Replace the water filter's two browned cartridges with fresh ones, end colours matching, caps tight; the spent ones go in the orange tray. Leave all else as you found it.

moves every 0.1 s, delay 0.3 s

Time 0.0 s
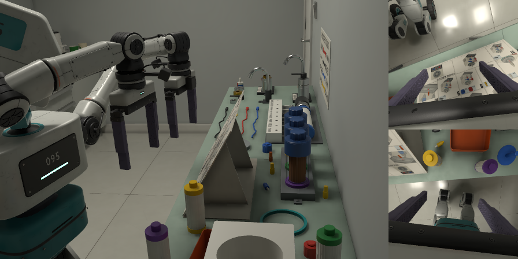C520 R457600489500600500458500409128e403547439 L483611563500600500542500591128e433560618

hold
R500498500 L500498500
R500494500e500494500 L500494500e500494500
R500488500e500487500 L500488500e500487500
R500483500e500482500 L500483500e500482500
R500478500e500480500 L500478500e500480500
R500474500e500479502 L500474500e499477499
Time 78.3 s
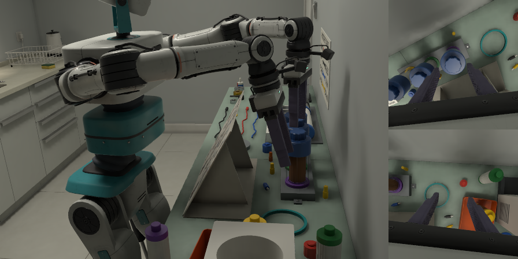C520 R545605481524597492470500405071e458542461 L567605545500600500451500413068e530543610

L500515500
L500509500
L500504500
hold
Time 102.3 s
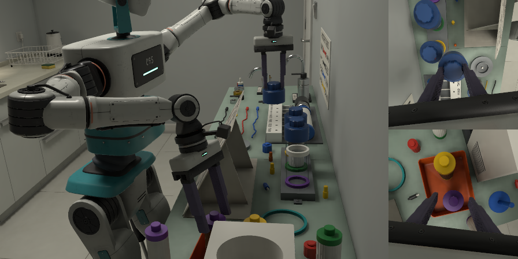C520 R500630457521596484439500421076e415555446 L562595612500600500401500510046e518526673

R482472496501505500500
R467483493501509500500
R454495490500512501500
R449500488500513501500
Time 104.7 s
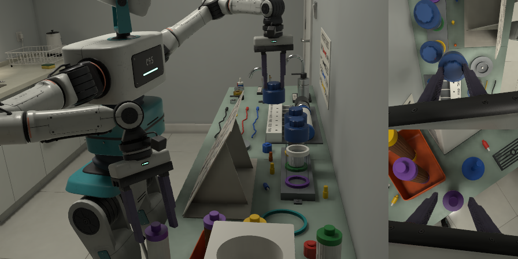C520 R467631452515597479418500442076e383564453 L562595612500600500401500510046e518526673

hold
hold
hold
hold
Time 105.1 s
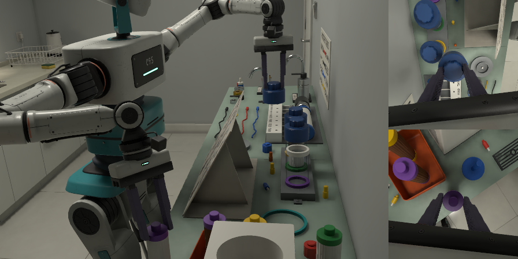C520 R467631452515597479418500442050e383564453 L562595612500600500401500510046e518526673

R500489500
R500476500
R501462501
R504453503499499500500
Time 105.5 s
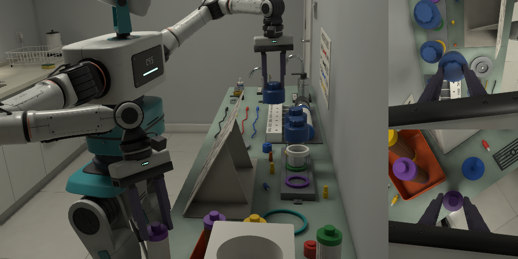C520 R467631452515597479418500442050e383564453 L562595612500600500401500510046e518526673

R510453508499496500500
R518457514500494500500
R525462520500491500500
R530465524500489500500
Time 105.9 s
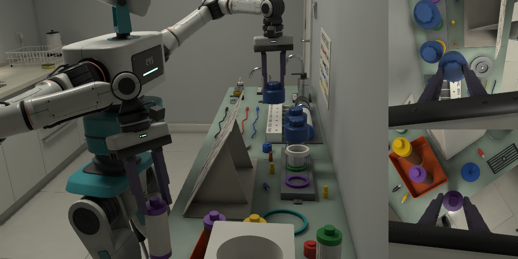C520 R468613453516596479419500441050e385563452 L562595612500600500401500510046e518526673

R533468526500489500500e541472495
R535473528500489500500e540471498
R538484530500488499500e540476501
R540494532500488499500e541479504
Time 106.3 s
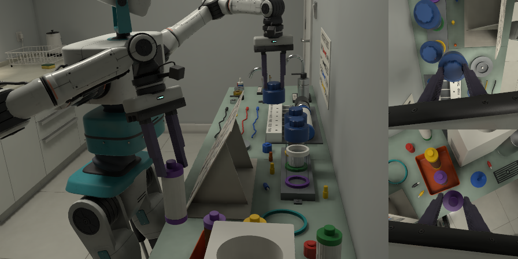C520 R480596462518597482429500430050e399555447 L562595612500600500401500510046e518526673

R542499533500488499500
R542500534500488499500
R542500534501488500500
R542500534501488500500
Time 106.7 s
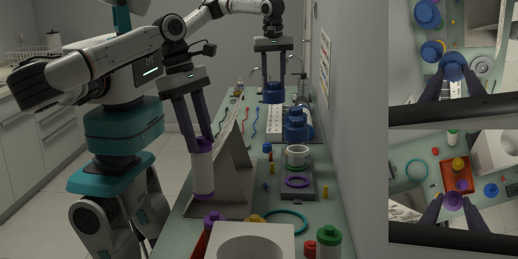C520 R497590475521597485442499418050e418543447 L562595612500600500401500510046e518526673

R542500534500488499500e541490518
R542500534500489498500e539491521
R541500534500489499500e539494523
R541500534500488499500e538497525
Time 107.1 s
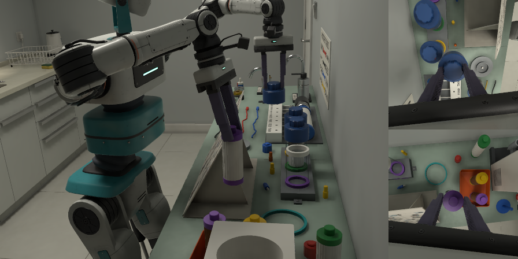C520 R514590488522597489456500410050e439538453 L562595612500600500401500510046e518526673

R541500535500488499500e536498527
R539500536500488499500
R536499538500488499500
R534499540500489499500
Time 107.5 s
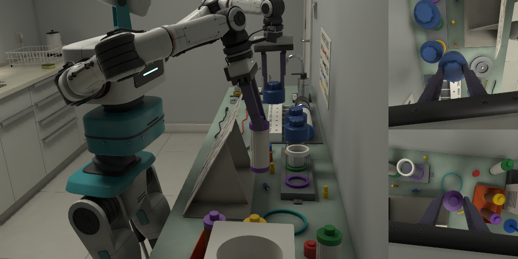C520 R535591505524597493475500403050e457534463 L562595612500600500401500510046e518526673

R532500542500489499500
R530500543500488499500
R530500544500488499500
R529499543500489499500
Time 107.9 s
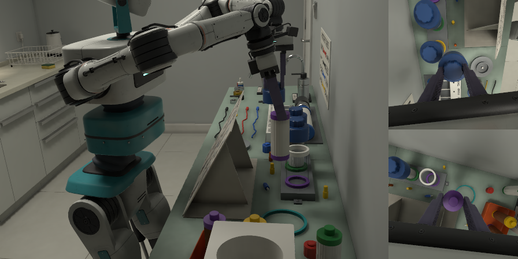C520 R551591522525597498492500400050e473535477 L562595612500600500401500510046e518526673

R523499534500491499500
R516499523500494499500
R509499511500497499500
hold
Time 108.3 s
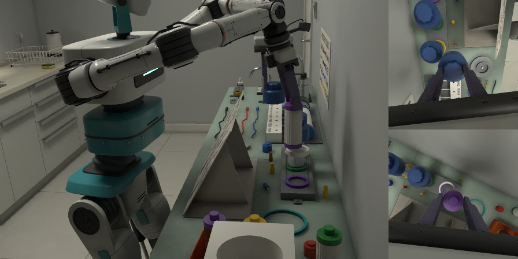C520 R564591541525597502510500400050e485537496 L562595612500600500401500510046e518526673

hold
hold
hold
hold
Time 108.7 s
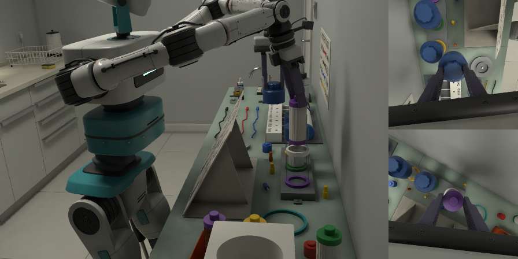C520 R568591545525597503514500401050e488538504 L562595612500600500401500510046e518526673

R500502500
R500505500
R500508500
R499510500
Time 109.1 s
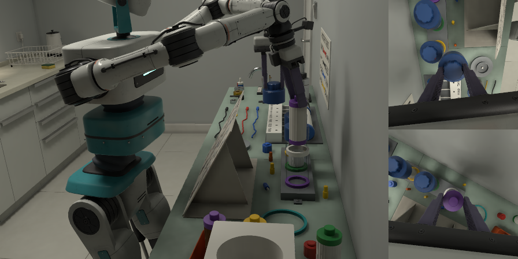C520 R568591545525597503514500401050e487538504 L562595612500600500401500510046e518526673

R499511500
R500512500
R500519500
R500528500
